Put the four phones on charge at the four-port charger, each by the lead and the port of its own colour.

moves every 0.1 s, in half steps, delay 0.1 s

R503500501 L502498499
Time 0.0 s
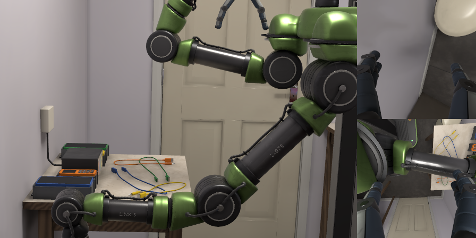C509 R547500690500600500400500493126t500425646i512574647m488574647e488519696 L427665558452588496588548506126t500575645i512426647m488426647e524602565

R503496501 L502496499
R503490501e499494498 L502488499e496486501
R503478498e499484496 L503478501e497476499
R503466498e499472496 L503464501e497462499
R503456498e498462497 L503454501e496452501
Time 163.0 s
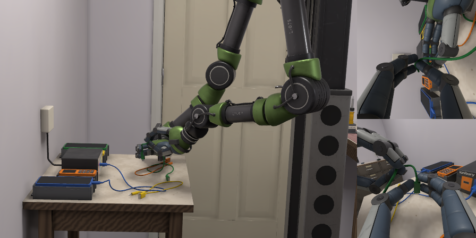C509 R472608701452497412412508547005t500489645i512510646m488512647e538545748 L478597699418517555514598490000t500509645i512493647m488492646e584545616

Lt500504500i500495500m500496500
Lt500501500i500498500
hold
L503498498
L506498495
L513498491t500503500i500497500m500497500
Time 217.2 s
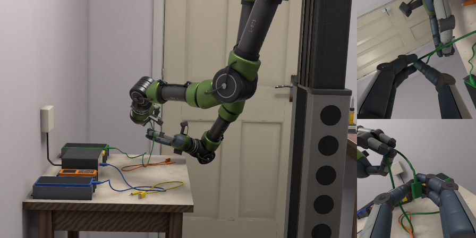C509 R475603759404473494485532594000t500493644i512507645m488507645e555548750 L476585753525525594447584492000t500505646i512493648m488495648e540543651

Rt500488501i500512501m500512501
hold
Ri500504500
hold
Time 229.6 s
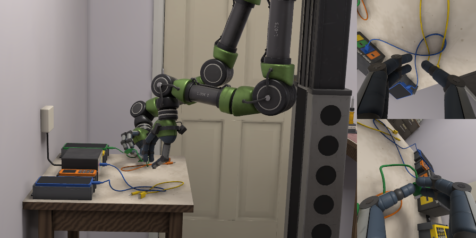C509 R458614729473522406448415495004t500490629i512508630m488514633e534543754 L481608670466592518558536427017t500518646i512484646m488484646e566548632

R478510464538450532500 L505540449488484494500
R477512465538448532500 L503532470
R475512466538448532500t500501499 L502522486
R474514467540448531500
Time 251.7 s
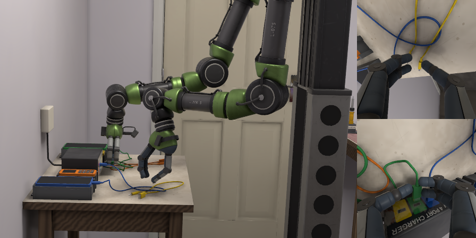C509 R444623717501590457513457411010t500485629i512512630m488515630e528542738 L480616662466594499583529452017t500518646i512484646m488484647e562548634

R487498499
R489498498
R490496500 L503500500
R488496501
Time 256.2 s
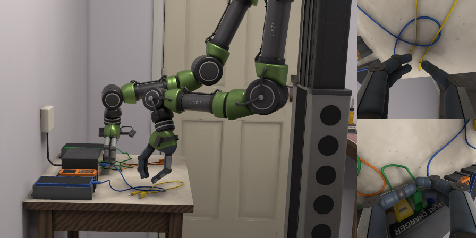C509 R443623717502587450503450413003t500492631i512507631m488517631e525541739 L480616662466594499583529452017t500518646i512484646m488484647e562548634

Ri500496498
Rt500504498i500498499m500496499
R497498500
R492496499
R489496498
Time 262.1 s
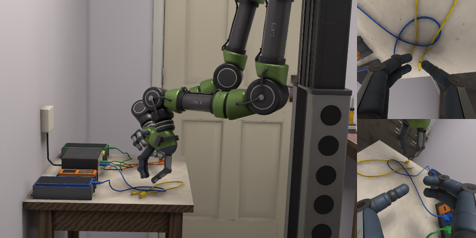C509 R474608708487522403425434495023t500479629i512519631m488519630e545546747 L480616662466594499583529452017t500518646i512484646m488484647e562548634

hold
hold
L500502497500506497500t500498499i500501499m500502499
L497506492501512492500t500495498i500503499m500504499
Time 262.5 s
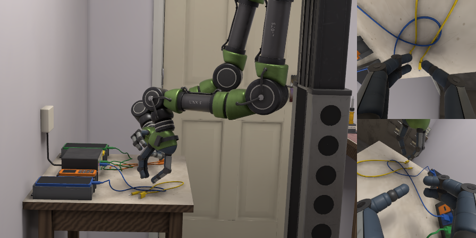C509 R474608708487522403425434495023t500479629i512519631m488519630e544546747 L480616662466594499583529452017t500518646i512484646m488484647e562548634

L492512489501522484500t500499500i500501500m500501500
L489516485500528480500t500497499i500502499m500502499
L487518482500534476500i500502500
L487520482501536474500m500502500
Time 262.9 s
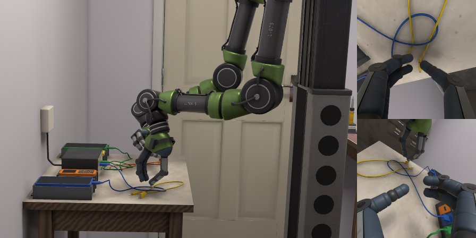C509 R474608708487522403425434495023t500479629i512519631m488519630e544546747 L478619660475597503578522442011t500514644i512486646m488486646e558548636

L488520484500536473500m500501500
L491524487498534474500t500499500
L498526494495524479500t500502501i500499500m500499500
L504526502494514485500t500499500i500501500m500501500
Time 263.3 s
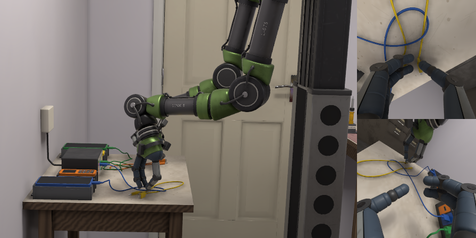C509 R474608708487522403425434495023t500479629i512519631m488519630e544546747 L477623658492599507567510426008t500513644i512487646m488488646e550547638

L511522509494506492500t500503501i500498501m500498501
L517518513495502496500t500499500i500501500m500501500
L521512515496500498500t500502501i500499501m500499501
L521508515t500501501
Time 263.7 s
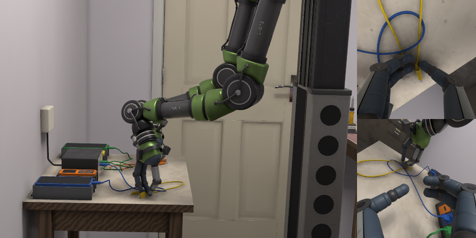C509 R474608708487522403425434495023t500479629i512519631m488519630e544546747 L478627659498600503564504423010t500514645i512487646m488487646e546546640

L519506513499500498500
L514504509
L510504507
hold
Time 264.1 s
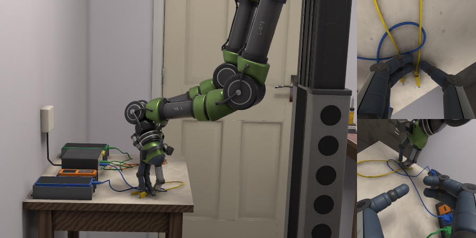C509 R474608708487522403425434495023t500479629i512519631m488519630e544546747 L481627661498600502564503423010t500514645i512486647m488486647e547546641

Lt500502501
hold
Lt500497501i500505500m500505500
L504504499500500500500
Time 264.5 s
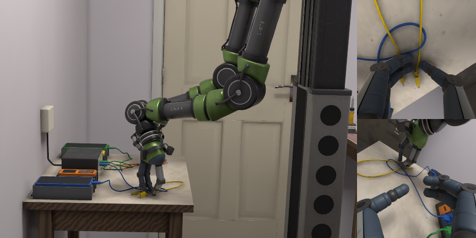C509 R474608708487522403425434495023t500479629i512519631m488519630e544546747 L481627662498600502564503423010t500514645i512486647m488486647e547546641

Lt500496501i500506500m500506500
Lt500495500i500506500m500506500
Lt500495500i500506500m500506500
Lt500494500i500506500m500506500
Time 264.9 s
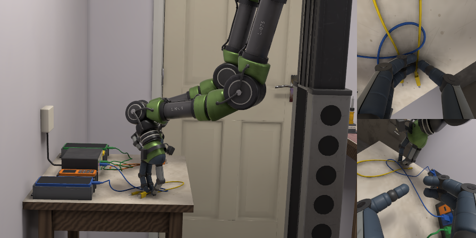C509 R474608708487522403425434495023t500479629i512519631m488519630e544546747 L482627661499600501564502423001t500510646i512493647m488493647e547546641

Li500507499m500507499
Lt500493499
Lt500495498i500505498m500505498
Lt500492497i500507497m500507497
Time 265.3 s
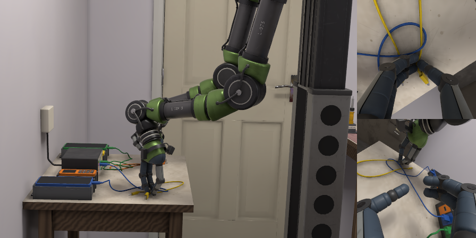C509 R474608708487522403425434495023t500479629i512519631m488519630e544546747 L482627661499600501564502423000t500510647i512496648m488496648e547546641

L501504502504500502500
L501498502505500504500t500492497
L502490499510500507500
L500478497514500512500
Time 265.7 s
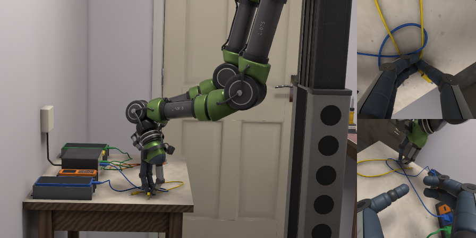C509 R474608708487522403425434495023t500479629i512519631m488519630e544546747 L481627662498600503564504423000t500509646i512497648m488497648e547546641

L501464492519500516500
L501452492525500521500
L501456492524500520500
L501472494
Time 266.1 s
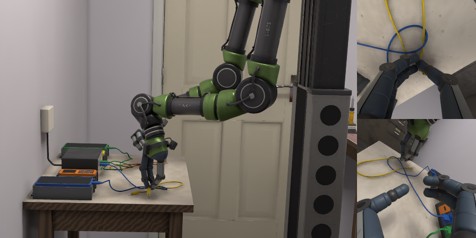C509 R474608708487522403425434495023t500479629i512519631m488519630e544546747 L481621661488598515563519424000t500509646i512497648m488497648e555547637

L500488497
hold
hold
hold
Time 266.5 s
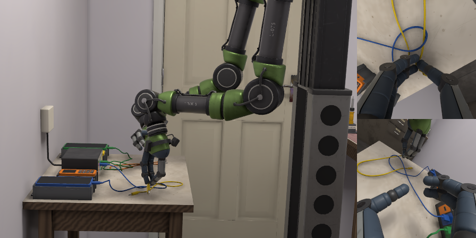C509 R474608708487522403425434495023t500479629i512519631m488519630e544546747 L481618661485597519562525425000t500509646i512497648m488497648e559548635

hold
L502492499504508505500
L499486498508518511500
L496476498515532517500
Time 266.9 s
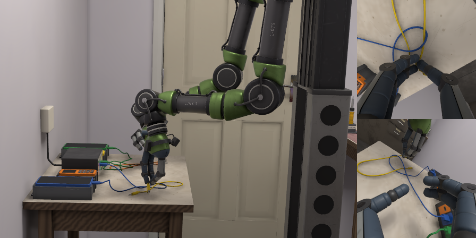C509 R474608708487522403425434495023t500479629i512519631m488519630e544546747 L481618661484597520560526424000t500509646i512497648m488497648e560548635

L493470498519542523500
L491466501522548526500
L492466506523552528500
L493470515523552528500
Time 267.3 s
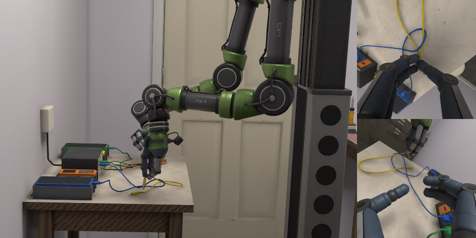C509 R474608708487522403425434495023t500479629i512519631m488519630e544546747 L479613661479591536536541416000t500509646i512497648m488497648e567548633

L495474521521552529500
L496480525523552528500
L497484530523552528500
L498490531523552528500
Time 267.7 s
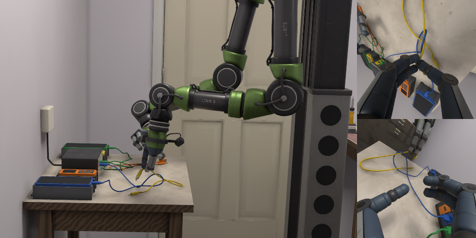C509 R474608708487522403425434495023t500479629i512519631m488519630e544546747 L478609665479581554502556417000t500509646i512497648m488497648e573548631

L500494534524552530500
L500496534524552530500
L502498536524552530500
L500498534523552528500
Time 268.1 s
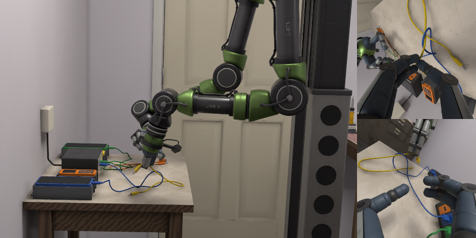C509 R474608708487522403425434495023t500479629i512519631m488519630e544546747 L478607672486570571467564430000t500509646i512497648m488497648e576547631

L500500534523552528500
L499500536523552528500
L500502537523552528500
L500502537524552530500
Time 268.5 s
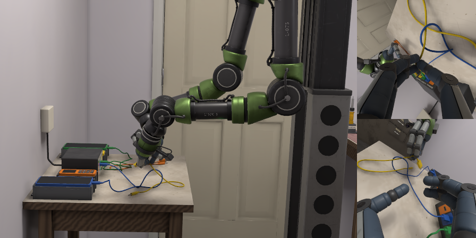C509 R474608708487522403425434495023t500479629i512519631m488519630e544546747 L478607678500558582439564454000t500509646i512497648m488497648e574548632

L502502536524552530500
L500500537523550528500
L501500539522548526500
L500498534514534519500
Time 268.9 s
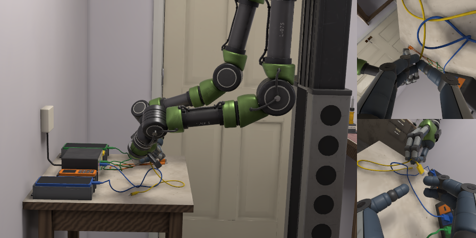C509 R474608708487522403425434495023t500479629i512519631m488519630e544546747 L478607685517547586419557484000t500509646i512497648m488497648e567548633

L501498529
L503498518502506503500
hold
hold
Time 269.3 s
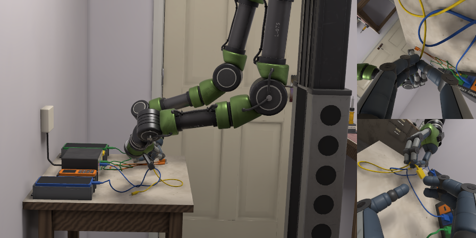C509 R474608708487522403425434495023t500479629i512519631m488519630e544546747 L478607690524545586415552497000t500509646i512497648m488497648e562548633

hold
hold
R501498494506498505500
R499496488513496511500
